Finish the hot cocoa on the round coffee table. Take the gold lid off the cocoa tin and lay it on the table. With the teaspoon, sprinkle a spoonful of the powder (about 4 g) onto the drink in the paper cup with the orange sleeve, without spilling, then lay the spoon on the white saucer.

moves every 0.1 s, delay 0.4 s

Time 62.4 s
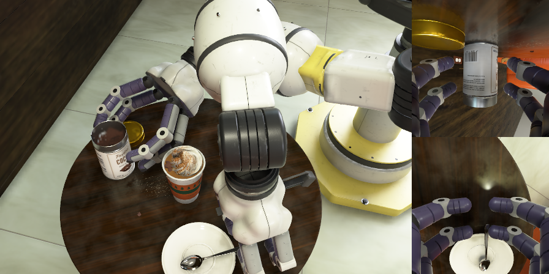C549 R523684337510599504530500405030t529472710i529528710m471528711r471472711e518584451 L452670393432541438568501426103t530564735i529436735m471436734r471564734e592606366

R506500500 L524468521500504499500e504477489
R506500501 L523469521500504499500e503479492
R506500501 L521473519500503499500e502483495
R505500501 L512482511
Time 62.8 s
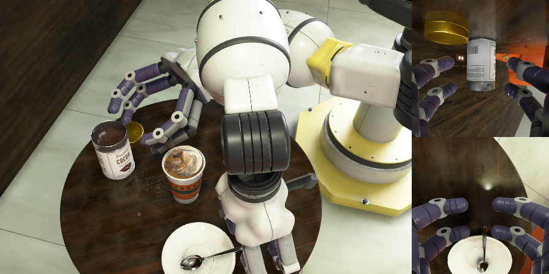C549 R524684336510599504530500405041t529466710i529534711m471534711r471466711e519585450 L460664400430540440565500424103t530564735i529435735m471436734r471564734e593603363

R504500501
L499501500
hold
hold
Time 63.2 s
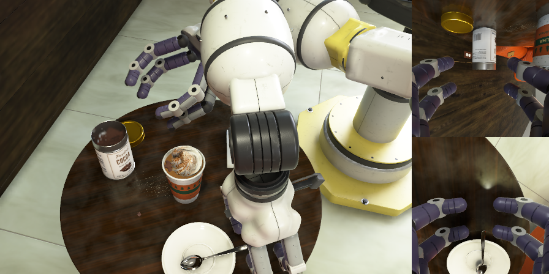C549 R527684336510599504530500405045t529465710i529535711m471536711r471465711e519584450 L470651409427541446560500420103t530564735i529435735m471436734r471564734e595594358

hold
R501496500t500497504i500503504m500503504r500497504
R502490501
R503481502t500498503i500503503r500497503
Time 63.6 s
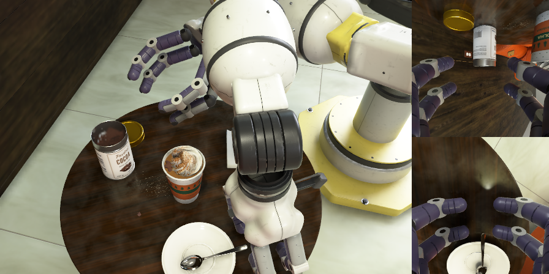C549 R528685336510599504530500405045t529465710i529535711m471536711r471465711e519584450 L471649410427541445560500420103t530564735i529435735m471435734r471564734e595593359

R504474503t500498504i500506510m500505510r500494510
R505464505t500488518i500513519m500513519r500487519e496477507
R506456508t500484520i500512517r500488517e495472509
R506452511i500509511m500510511r500491511e495470510
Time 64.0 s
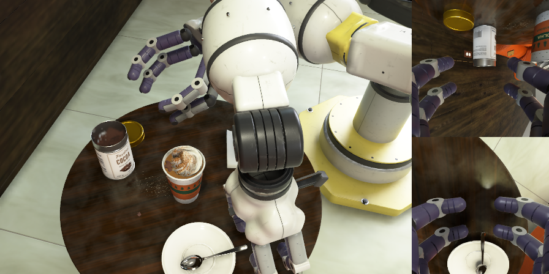C549 R528683336510599504530500405050t529462713i529538714m471538714r471462714e519583450 L471649410427541445560500420103t530564735i529435735m471435734r471564734e595593359

R507451511t500493505m500504503e496472511
R507451511t500499500e498472510
R506453510
R505464508
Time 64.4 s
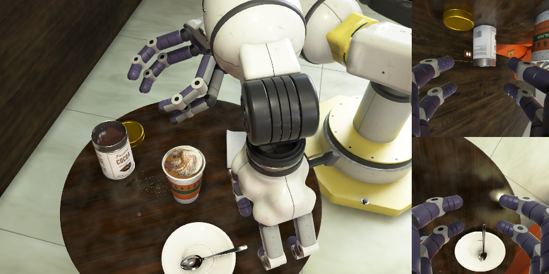C549 R530668339509600503530500405074t529451730i529551731m471551731r471449731e516574454 L471649410427541445560500420103t530564735i529435735m471435734r471564734e595593359

R503479505
R501491503
R500497501
hold
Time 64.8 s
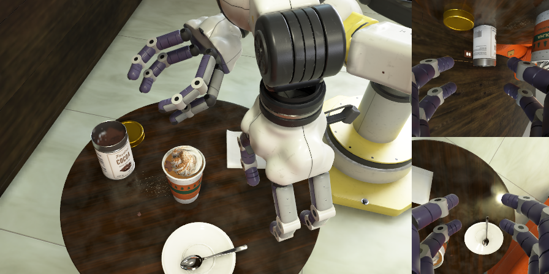C549 R533648343509600502530499405083t529446734i529554735m471554734r471446735e514561459 L471649410427541445560500420103t530564735i529435735m471435734r471564734e595593359

hold
hold
hold
R500500500
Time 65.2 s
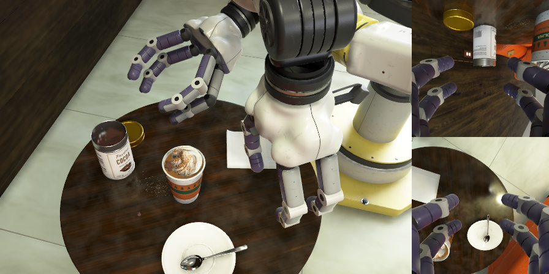C549 R534642345510599503530500405083t529446734i529554735m471555734r471446735e514559459 L471649410427541445560500420103t530564735i529435735m471435734r471564734e595593359

hold
hold
hold
hold
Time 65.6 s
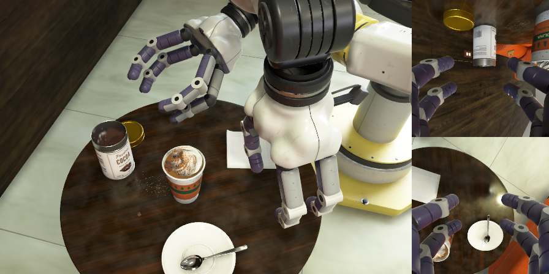C549 R534642345510599504530500405083t529446734i529554735m471555734r471446735e514559459 L471649410427541445560500420103t530564735i529435735m471435734r471564734e595593359

hold
hold
hold
hold
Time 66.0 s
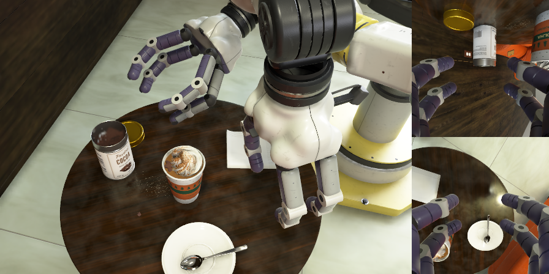C549 R534642345510599504530500405083t529446734i529554735m471555734r471446735e514559459 L471649410427541445560500420103t530564735i529435735m471435734r471564734e595593359

done
